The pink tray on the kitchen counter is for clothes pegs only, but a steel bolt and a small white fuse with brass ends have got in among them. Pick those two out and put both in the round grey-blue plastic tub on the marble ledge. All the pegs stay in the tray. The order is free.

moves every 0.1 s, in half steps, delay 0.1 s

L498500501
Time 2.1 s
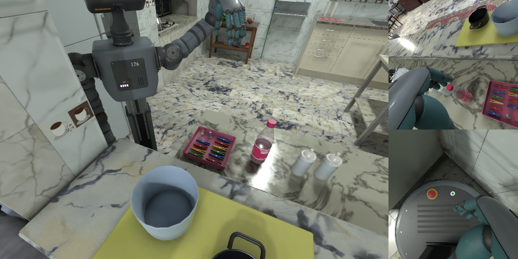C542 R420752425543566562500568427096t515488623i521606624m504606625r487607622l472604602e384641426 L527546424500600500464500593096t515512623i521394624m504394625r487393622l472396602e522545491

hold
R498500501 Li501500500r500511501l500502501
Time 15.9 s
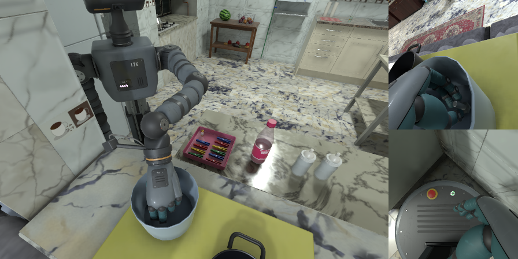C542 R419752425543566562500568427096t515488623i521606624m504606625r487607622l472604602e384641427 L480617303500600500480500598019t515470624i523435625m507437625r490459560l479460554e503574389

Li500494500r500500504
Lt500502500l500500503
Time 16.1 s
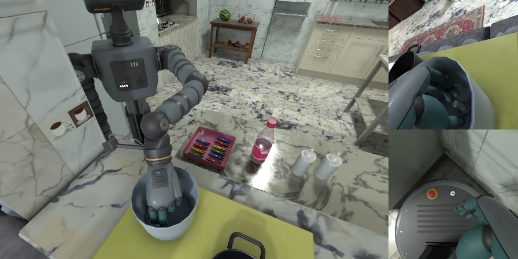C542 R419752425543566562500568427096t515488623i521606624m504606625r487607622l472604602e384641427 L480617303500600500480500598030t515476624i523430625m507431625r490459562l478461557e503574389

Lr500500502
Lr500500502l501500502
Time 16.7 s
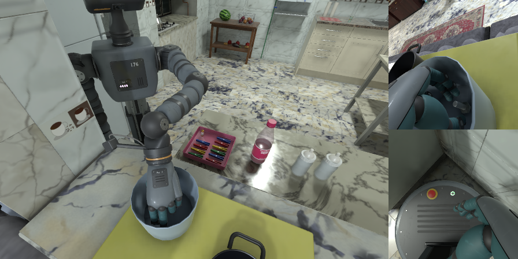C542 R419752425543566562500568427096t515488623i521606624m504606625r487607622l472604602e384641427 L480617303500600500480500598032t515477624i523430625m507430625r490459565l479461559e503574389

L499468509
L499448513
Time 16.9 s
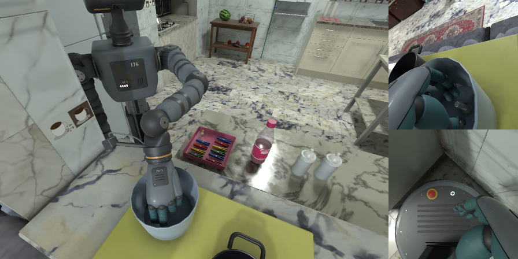C542 R419752425543566562500568427096t515488623i521606624m504606625r487607622l472604602e384641427 L480613304500600500480500598032t515477624i523430625m507430625r490460566l479461559e503572389

L499430518
L498416522
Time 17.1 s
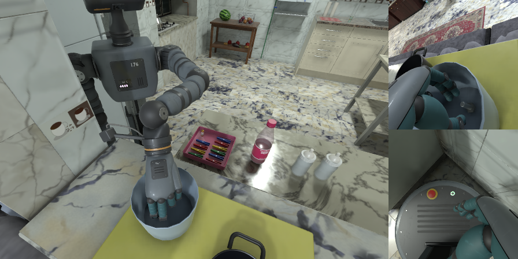C542 R419752425543566562500568427096t515488623i521606624m504606625r487607622l472604602e384641427 L480606305500600500480500598032t515477624i523430625m507430625r490460566l479461559e504569390

L500406526e501448508
L503408540500506500500e516450517
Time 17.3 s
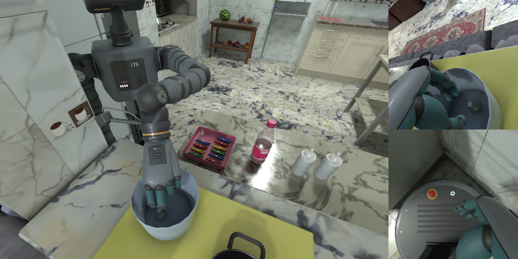C542 R419752425543566562500568427096t515488623i521606624m504606625r487607622l472604602e383641427 L480596308500600500480500598032t515477624i523430625m507430625r490460566l479461559e505563391

L510422561500514500500e544466534
L519448583500522500500
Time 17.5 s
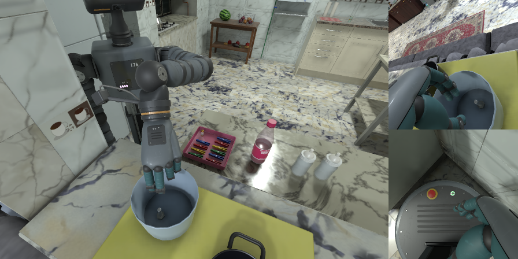C542 R419752425543566562500568427096t515488623i521606624m504606625r487607622l472604602e383641427 L481587314500600500485500599032t515477624i523430625m507430625r490460566l479461559e509559395

L527476597500530500500
L532500604501534502500
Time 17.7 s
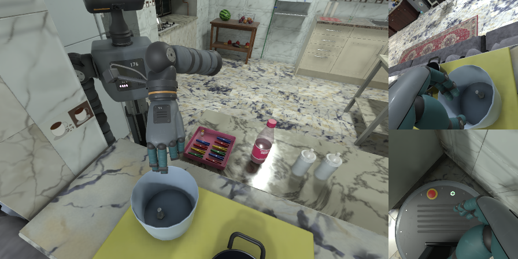C542 R419752425543566562500568427096t515488623i521606624m504606625r487607622l472604602e384641426 L484584324501600499496501600032t515477624i523430625m507430625r490460566l479461559e519559401

L530516604501532502500
L527528602502528499500
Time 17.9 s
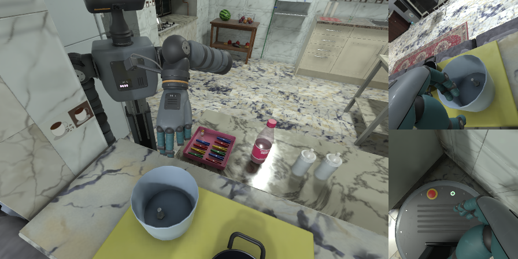C542 R420752425543566562500568427096t515488623i521606624m504606625r487607622l472604602e384641426 L488585335500600499508501600032t515477624i523430625m507430625r490460566l479461559e528563409

L526536600502526499500
L525544598503524501500
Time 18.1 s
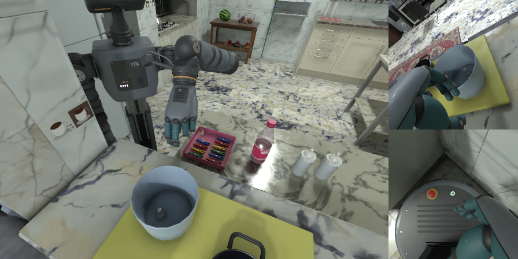C542 R420752425543566562500568427096t515488623i521606624m504606625r487607622l472604602e384641426 L491589346501600499518501598032t515477624i523430625m507430625r490460566l479461559e534567418

L526548595503522501500e543530595
L525552592503522501500
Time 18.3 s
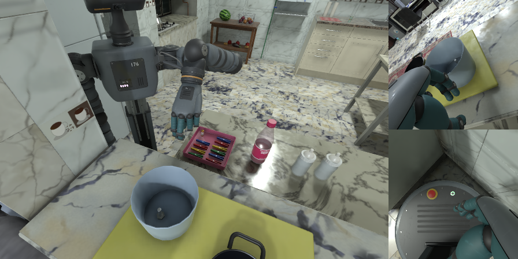C542 R420752425543566562500568427096t515488623i521606624m504606625r487607622l472604602e384641426 L494594356500600499526501597032t515477624i523430625m507430625r490460566l479461559e539570429

L522554590500520500500
L524554590500518500500
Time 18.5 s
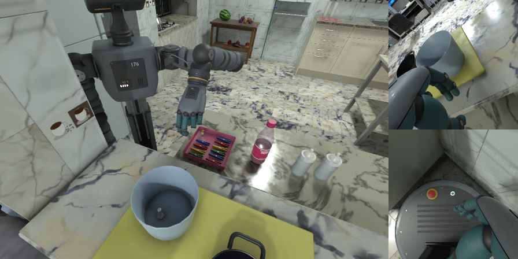C542 R420752425543566562500568427096t515488623i521606624m504606625r487607622l472604602e384641426 L497600366500600499533501594032t515477624i523430625m507430625r490460566l479461559e542573440

L524556590503518501500
L523556588502518499500
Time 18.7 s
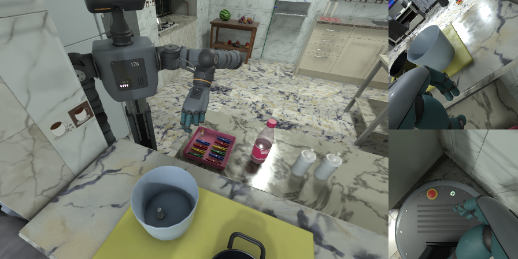C542 R420752425543566562500568427096t515488623i521606624m504606625r487607622l472604602e384641426 L500606376500600499540501592032t515477624i523430625m507430625r490460566l479461559e543575453

L523556588502518499500
L521554589502518499500
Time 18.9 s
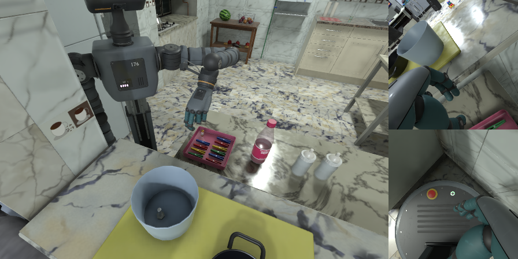C542 R420752425543566562500568427096t515488623i521606624m504606625r487607622l472604602e384641426 L503612386500600499546501589032t515477624i523430625m507430625r490460566l479461559e542574466

L523554588500518500500
L523556588500518500500e455478596
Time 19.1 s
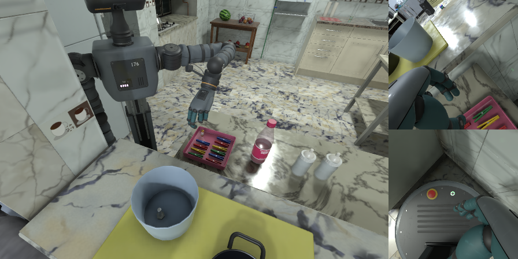C542 R420752425543566562500568427096t515488623i521606624m504606625r487607622l472604602e384641426 L506618395500600499552501585032t515477624i523430625m507430625r490460566l479461559e538572478

L523554588500516500500
L522552580500516500500
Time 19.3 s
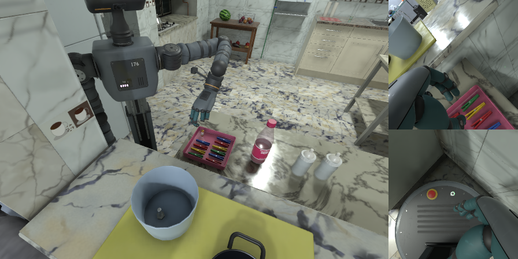C542 R420752425543566562500568427096t515488623i521606624m504606625r487607622l472604602e383641426 L509624405499600499557501582032t515477624i523430625m507430625r490460566l479461559e532569488

L519554572502516499500
L515554557501514497500
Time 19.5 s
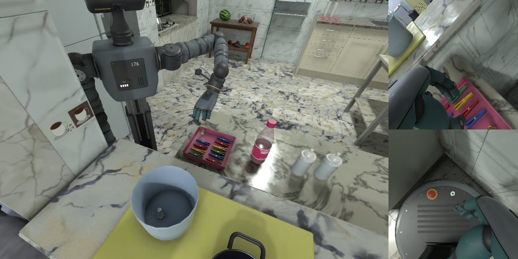C542 R420752425543566562500568427096t515488623i521606624m504606625r487607622l472604602e383641426 L511630413499600499561501579032t515477624i523430625m507430625r490460566l479461559e528567494

L510552539501510497500
L505546524
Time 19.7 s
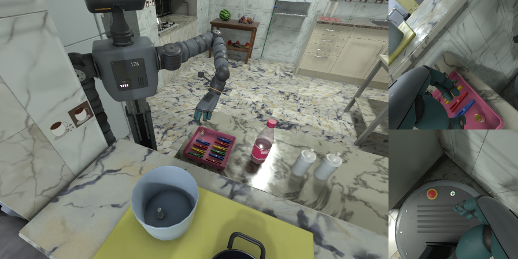C542 R420752425543566562500568427096t515488623i521606624m504606625r487607622l472604602e383641426 L512636418500600499564501576032t515477624i523430625m507430625r490460566l479461559e526567495

L502538510
L499526503
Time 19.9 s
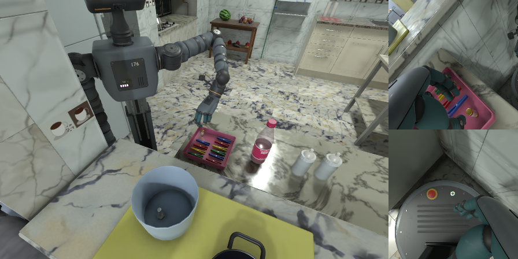C542 R420752425543566562500568427096t515488623i521606624m504606625r487607622l472604602e383641426 L513641419500600500565500576032t515477624i523430625m507430625r490460566l479461559e527567495

hold
L498502501
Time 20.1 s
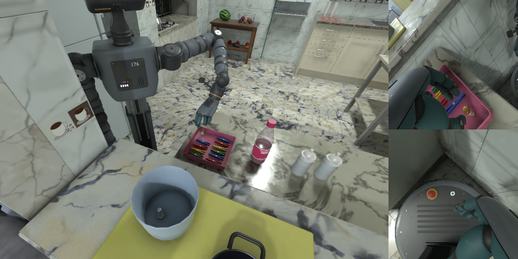C542 R420752425543566562500568427096t515488623i521606624m504606625r487607622l472604602e383641426 L513642419500600500565500576032t515477624i523430625m507430625r490460566l479461559e527567494

hold
hold
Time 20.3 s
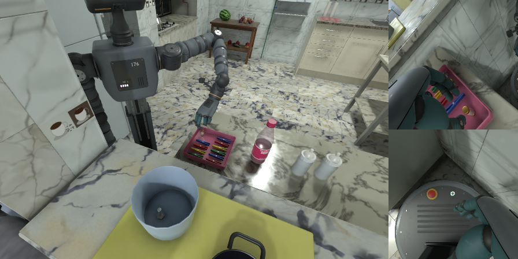C542 R420752425543566562500568427096t515488623i521606624m504606625r487607622l472604602e383641426 L513642419500600500565500576032t515477624i523430625m507430625r490460566l479461559e527567494

hold
hold
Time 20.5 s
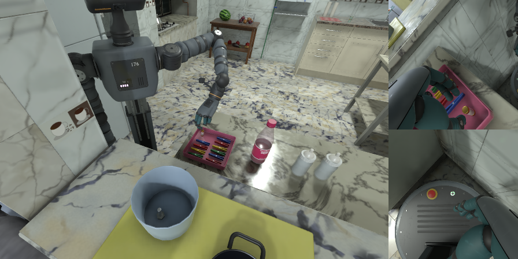C542 R420752425543566562500568427096t515488623i521606624m504606625r487607622l472604602e383641426 L513642419500600500565500576032t515477624i523430625m507430625r490460566l479461559e527567494

L497500497
hold
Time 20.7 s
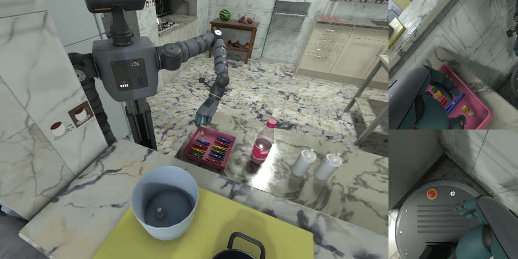C542 R420752425543566562500568427096t515488623i521606624m504606625r487607622l472604602e383641426 L513643419500600500565500576032t515477624i523430625m507430625r490460566l479461559e527567494

hold
hold
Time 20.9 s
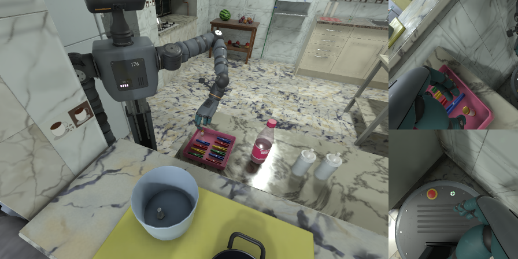C542 R420752425543566562500568427096t515488623i521606624m504606625r487607622l472604602e383641426 L513643419500600500565500576032t515477624i523430625m507430625r490460566l479461559e528567494

L497514499500502500500
L497530499
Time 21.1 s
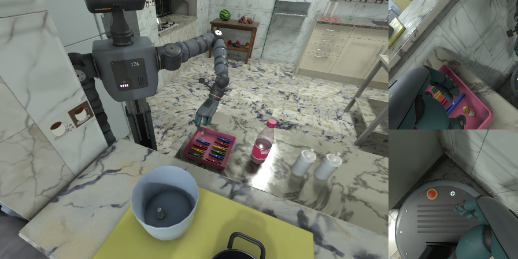C542 R420752425543566562500568427096t515488623i521606624m504606625r487607622l472604602e383641426 L513644419500600500565500576032t515477624i523430625m507430625r490460566l479461559e528567493

L499538498
L500538500
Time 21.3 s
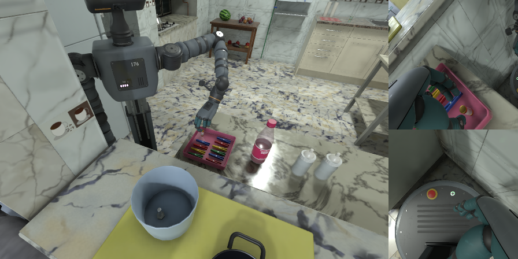C542 R420752425543566562500568427096t515488623i521606624m504606625r487607622l472604602e383641426 L513648418500600500566500575032t515477624i523430625m507430625r490460566l479461559e530568491

L500532500
L498524501
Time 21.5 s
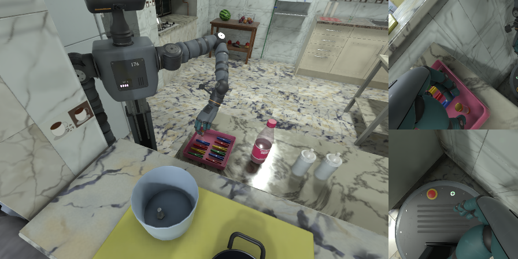C542 R420752425543566562500568427096t515488623i521606624m504606625r487607622l472604602e383641426 L513652418500600500566500576032t515477624i523430625m507430625r490460566l479461559e531569490

L496512502
hold
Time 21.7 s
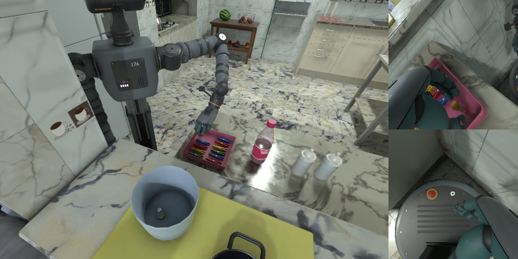C542 R420752425543566562500568427096t515488623i521606624m504606625r487607622l472604602e383641426 L513654418500600500566500575032t515477624i523430625m507430625r490460566l479461559e532569489

hold
hold
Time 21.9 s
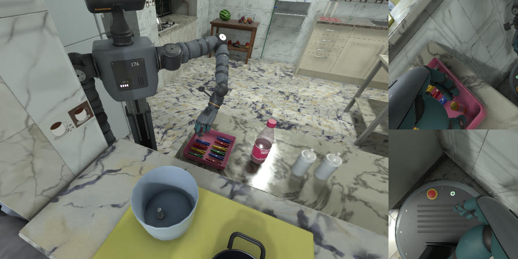C542 R420752425543566562500568427096t515488623i521606624m504606625r487607622l472604602e383641426 L513654418500600500566500575032t515477624i523430625m507430625r490460566l479461559e532569489

Lt500497500i500502500m500503500
Lt500495500i500504500m500505500
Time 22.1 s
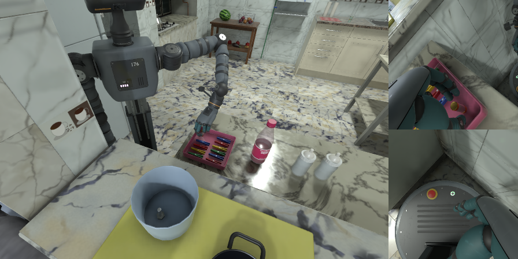C542 R420752425543566562500568427096t515488623i521606624m504606625r487607622l472604602e383641426 L513654418500600500566500575031t515476624i523430625m507430625r490460566l479461559e532569489

Li500504500m500505500
L498500501t500496500i500504500m500505500
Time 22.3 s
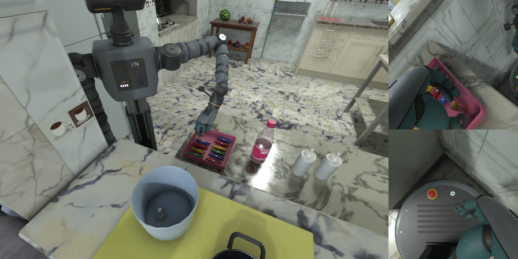C542 R420752425543566562500568427096t515488623i521606624m504606625r487607622l472604602e383641426 L513653418500600500566500575024t515473624i523433625m507434625r490460566l479461559e532569489

Lt500496500i500504500m500505500
Lt500496500i500504500m500505500
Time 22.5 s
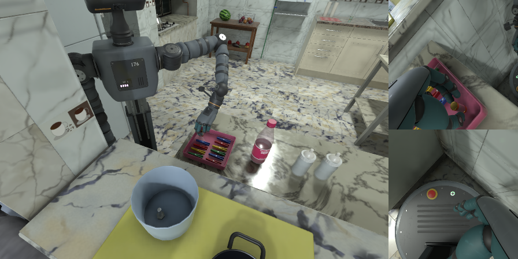C542 R420752425543566562500568427096t515488623i521606624m504606625r487607622l472604602e383641426 L513654418500600500566500575020t515471624i523435625m507437626r490460566l479461559e532569489

Lt500496500i500504500m500506500
Lt500496500i500504500m500506500
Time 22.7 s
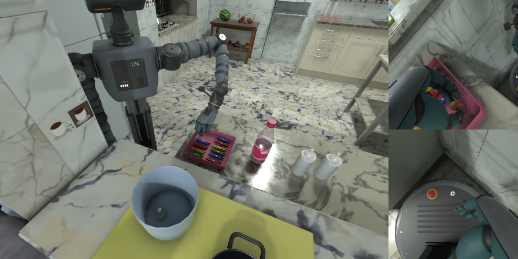C542 R420752425543566562500568427096t515488623i521606624m504606625r487607622l472604602e383641426 L513654418500600500566500576014t515468624i523437625m507440626r490460566l479461559e532569489

Lt500496500i500504500m500506500
Lt500498500i500505500m500503500
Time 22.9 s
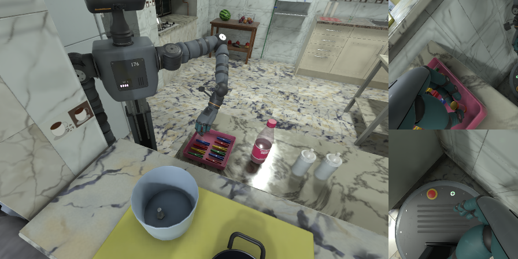C542 R420752425543566562500568427096t515488623i521606624m504606625r487607622l472604602e383641426 L513654418500600500566500576011t515467625i523440625m507443626r490460566l479461559e532569489

Lt500501500i500505500m500500499
Li500505500
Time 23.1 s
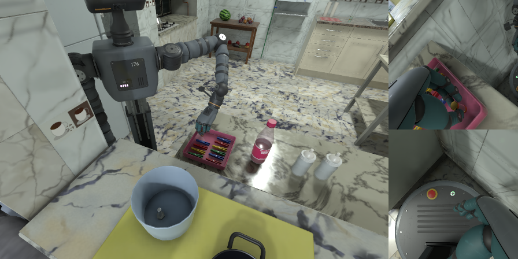C542 R420752425543566562500568427096t515488623i521606624m504606625r487607622l472604602e383641426 L513654418500600500566500575009t515467625i524443625m507443626r490460566l479461559e532569489

Li500505500
Li500505500
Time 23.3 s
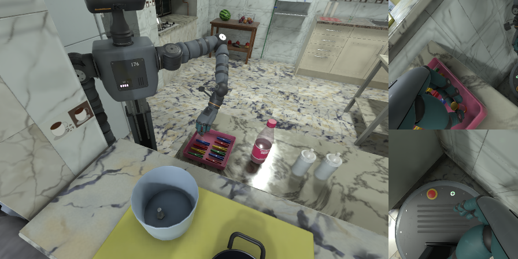C542 R420752425543566562500568427096t515488623i521606624m504606625r487607622l472604602e383641426 L513654418500600500566500575009t515468625i524445626m507443625r490460566l479461559e532569489

Lt500495499i500501500m499502500
Lt500492498i499501499m499503499r500500498l500500498
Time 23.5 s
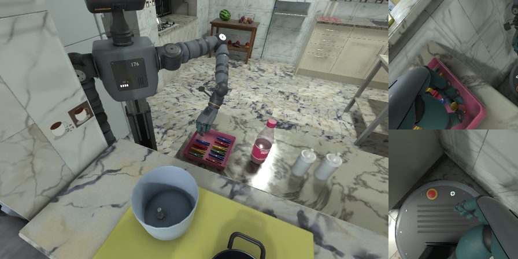C542 R420752425543566562500568427096t515488623i521606624m504606625r487607622l472604602e383641426 L513654418500600500566500576009t515468625i524447626m507443625r490460566l479461559e532569489

L497496499i499500499r500500497l501500497
L497476499i499502499
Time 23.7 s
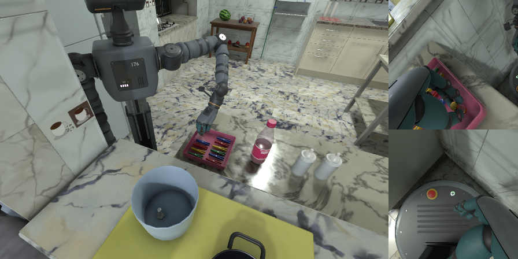C542 R420752425543566562500568427096t515488623i521606624m504606625r487607622l472604602e383641426 L513653418500600500566500576007t515466624i523445626m506443625r490460564l479461558e532569489

L498454496i500504499m500503499r500500497l501499498
L495436489500498500500t501494499m500504499l500499498e483498522
